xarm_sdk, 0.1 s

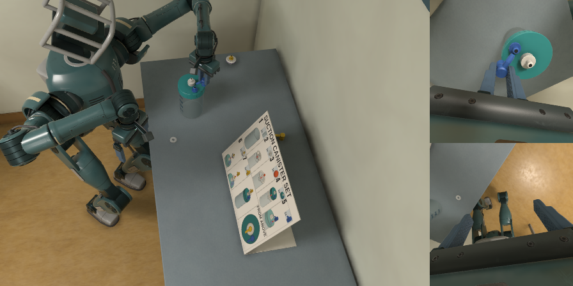R 377 -176 347, 0 0 -100, 0 -100 0, 110. L 376 257 224, 0 1 -100, -99 17 0, 19. Base. Camera 918 -699 1502, -24 48 -84, 87 50 4
right.set_servo_cartesian([377.1, -176.5, 347.4, -180.0, 0.0, 0.0])
right.set_gripper_position(850)
left.set_servo_cartesian([376.3, 256.8, 224.5, -180.0, 0.5, -99.6])
left.set_gripper_position(147)
base.move(0.0, 0.0, 0.0)

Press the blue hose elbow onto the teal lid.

right.set_servo_cartesian([377.2, -176.3, 347.4, -180.0, 0.0, 0.0])
left.set_servo_cartesian([356.9, 235.4, 230.6, -180.3, 0.0, -107.3])
left.set_gripper_position(0)
base.move(0.1, -0.1, 0.0)
